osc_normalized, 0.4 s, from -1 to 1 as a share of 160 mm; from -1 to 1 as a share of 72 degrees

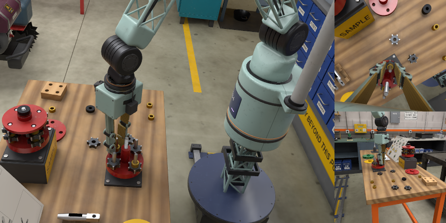R 641 417 85, 0 0 -100, -64 -77 0, 34. Camera 615 1255 924, -11 -77 -63, -99 4 13

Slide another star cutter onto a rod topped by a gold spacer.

[0.000, -0.003, 0.037, 0.000, 0.000, 0.000, 0.62]
